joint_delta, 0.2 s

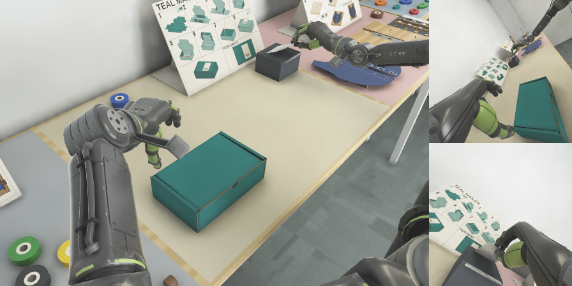R joints 89 69 -111 74 -73 -24 169, 665 -494 135, 81 0 -58, 58 0 81, 0, tips 15 42 123, 24 53 125, 6 53 125, -10 43 55, -22 42 51. L joints 104 67 -93 97 132 -50 -41, 504 212 220, 17 -33 -93, -43 82 -37, 76, tips 15 -1 125, 24 -92 125, 6 -93 125, -10 -41 66, -21 -39 59. Torso joints 303. Base. Camera 75 539 669, 52 -56 -65, -73 -69 2

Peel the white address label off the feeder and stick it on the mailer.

R539508499511526535472500t501507497i499495498m500496498r500500500l500500500 L503500498500501500501501t500500499i500500500m500500500r500500500l500500500 T499 B500500500
